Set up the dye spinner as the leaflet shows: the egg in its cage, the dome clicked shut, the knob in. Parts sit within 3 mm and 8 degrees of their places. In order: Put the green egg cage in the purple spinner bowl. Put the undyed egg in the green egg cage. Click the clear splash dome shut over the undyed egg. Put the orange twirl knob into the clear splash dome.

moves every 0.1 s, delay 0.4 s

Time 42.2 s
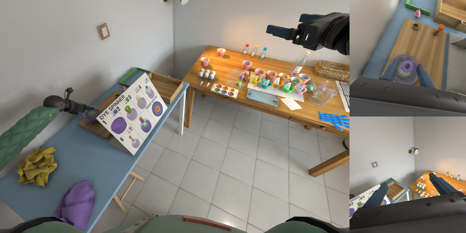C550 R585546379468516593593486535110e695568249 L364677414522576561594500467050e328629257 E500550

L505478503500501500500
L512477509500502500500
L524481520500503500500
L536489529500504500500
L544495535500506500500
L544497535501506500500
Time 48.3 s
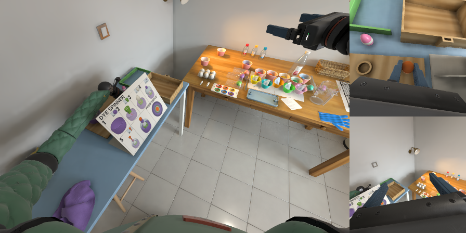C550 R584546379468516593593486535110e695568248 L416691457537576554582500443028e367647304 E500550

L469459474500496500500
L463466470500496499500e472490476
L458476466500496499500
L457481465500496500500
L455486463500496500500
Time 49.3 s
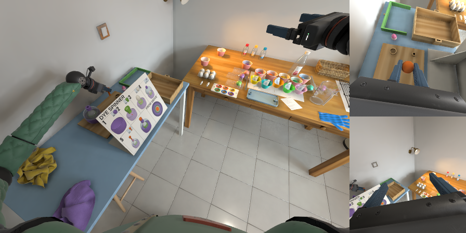C550 R584546379468516593593486535110e695568248 L391660437531576557588500452028e341634284 E500550

L472504476
L484507486500499500500
L494505494
L499502497
hold
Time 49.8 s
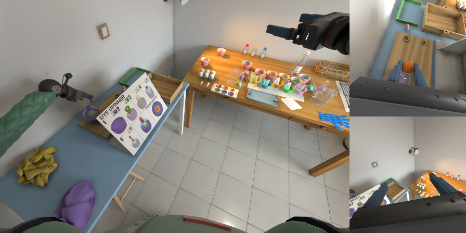C550 R585545379468516593593486535110e695568249 L369658419528575559591500458028e326624263 E500550

hold
hold
hold
L501498499
hold
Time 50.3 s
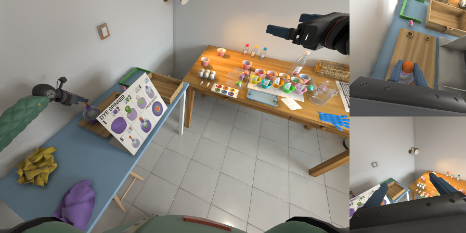C550 R585546379468516593593486535110e695568249 L365661415527576560591500458028e324623258 E500550

hold
L501498499
hold
hold
hold
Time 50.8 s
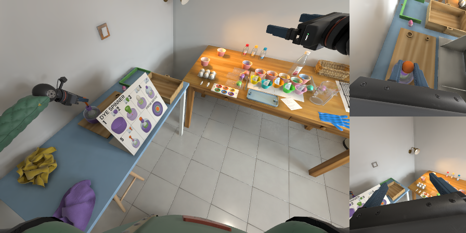C550 R585546379468516593593486535110e695568249 L365660415527576560591500458028e324623259 E500550

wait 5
L500499498
L500500497
L500501496
L500502496
L500502497
L500503498
L500504499
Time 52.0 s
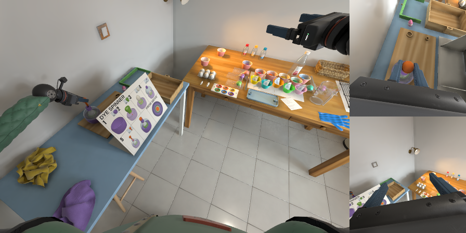C550 R585546379468516593593486535110e695568249 L365661415527576560591500458028e324622258 E500550

L500503499
L500502499
hold
hold
hold
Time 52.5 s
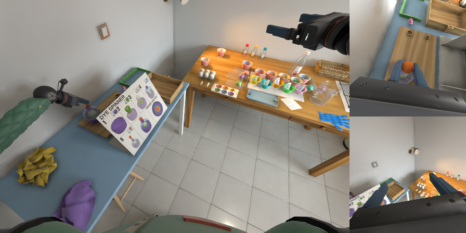C550 R585546379468516593593486535110e695568249 L365663414527575560591500458028e324623258 E500550

L501502499
L501507499
L501513498
L501514498
L500512499
L500507499500500500522
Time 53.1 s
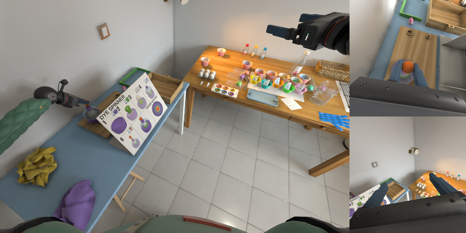C550 R585546379468516593593486535110e695568249 L365664414527576560591500458028e324623258 E500550

L500503499
hold
hold
hold
hold
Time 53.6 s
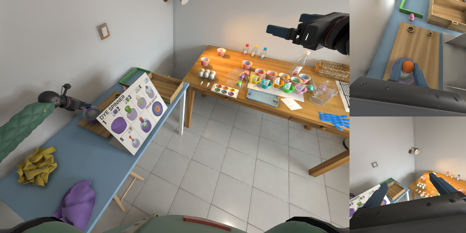C550 R585546379468516593593486535110e695568249 L365671414527576560591500458037e326626257 E500550

L500492499
L500484499
L499470497
L498460494
L495453488
L493452482
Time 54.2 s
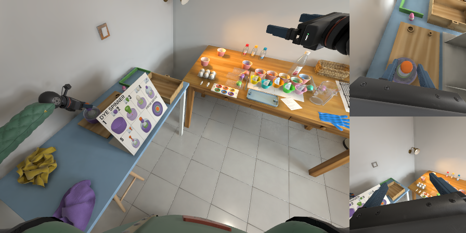C550 R585546379468516593593486535110e695568249 L365671414527576560591500458050e326626257 E500550

L491455478e485473488
L490460477
L492472482
L495481488
L499492494
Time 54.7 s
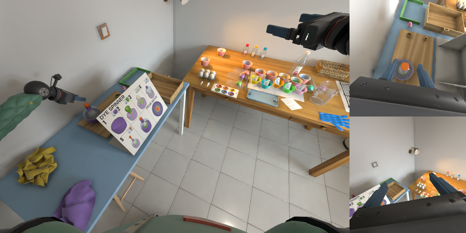C550 R585546379468516593593486535110e695568248 L363651410527576560591501458050e319615254 E500550

hold
L500499499
hold
L500498498
hold
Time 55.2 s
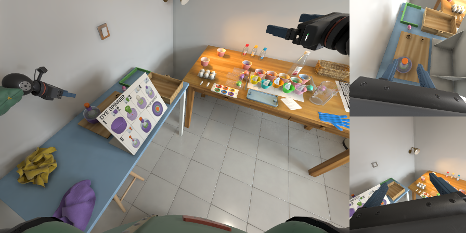C550 R585546380468516593593486535110e695569249 L360638403527575560591500458050e314604248 E500550

hold
L500498498
hold
hold
hold
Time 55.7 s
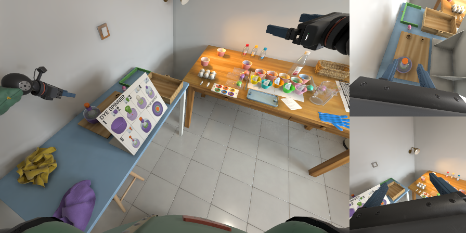C550 R585546379468516593593486535110e696568249 L360638403527576560591500458050e314603248 E500550

hold
hold
hold
hold
hold
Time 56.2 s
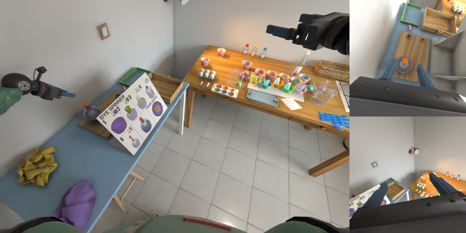C550 R585546379468516593593486535110e695568249 L360638403527576560591500458050e314603248 E500550

hold
hold
hold
hold
hold
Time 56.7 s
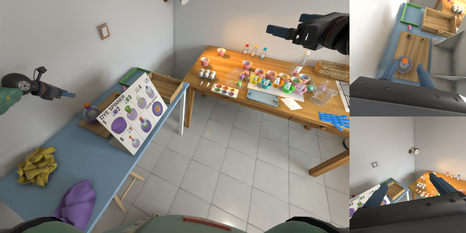C550 R585546379468516593593486535110e695568249 L360638403527576560591500458050e314603248 E500550

done
